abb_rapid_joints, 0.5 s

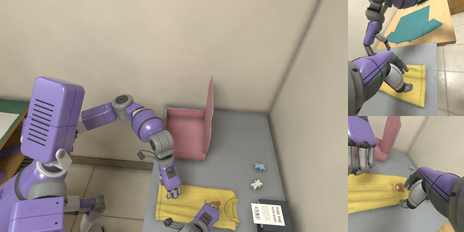R joints 108 64 -51 95 91 -64 -4, 610 -266 108, 12 17 -98, 83 52 19, 39, tips 15 20 124, 21 74 125, 4 74 126, -13 74 122. L joints 134 11 -80 84 100 -72 0, 503 -123 108, -10 10 -99, -25 96 12, 39, tips 14 -20 124, 21 -74 125, 4 -74 125, -13 -74 122. Torso joints 243. Base. Camera 416 -528 1002, 19 64 -74, 96 -27 1
T_ROB_R: MoveAbsJ [107.9,63.7,-51.4,94.9,91.0,-63.9,-4.4], vmax, fine, tool0;
T_ROB_R: g_MoveTo 39.2;
T_ROB_R: Set_thumb [14.7,19.6,124.1];
T_ROB_R: Set_index [21.1,73.8,125.5];
T_ROB_R: Set_middle [3.9,73.7,125.6];
T_ROB_R: Set_ring [-12.7,74.3,121.8];
T_ROB_L: MoveAbsJ [134.1,11.2,-80.4,84.4,99.8,-71.6,0.0], vmax, fine, tool0;
T_ROB_L: g_MoveTo 38.8;
T_ROB_L: Set_thumb [14.5,-20.0,124.2];
T_ROB_L: Set_index [21.1,-73.7,125.5];
T_ROB_L: Set_middle [3.7,-73.8,125.3];
T_ROB_L: Set_ring [-12.6,-74.3,121.6];
Set_torso [243.3];
Set_base [0.0,0.0,0.0];

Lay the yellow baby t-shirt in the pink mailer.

T_ROB_R: MoveAbsJ [109.0,64.0,-53.2,100.8,79.7,-65.6,18.1], vmax, fine, tool0;
T_ROB_R: g_MoveTo 41.1;
T_ROB_R: Set_thumb [14.8,19.2,124.1];
T_ROB_R: Set_index [21.1,74.8,125.5];
T_ROB_R: Set_middle [3.9,74.7,125.6];
T_ROB_R: Set_ring [-12.7,75.3,121.8];
T_ROB_L: MoveAbsJ [132.7,13.2,-80.8,81.2,94.0,-66.1,11.1], vmax, fine, tool0;
T_ROB_L: g_MoveTo 40.9;
T_ROB_L: Set_thumb [15.5,-19.0,124.3];
T_ROB_L: Set_index [21.1,-74.7,125.5];
T_ROB_L: Set_middle [3.7,-74.2,125.3];
T_ROB_L: Set_ring [-12.6,-75.7,121.6];
Set_base [0.1,-0.1,0.0];
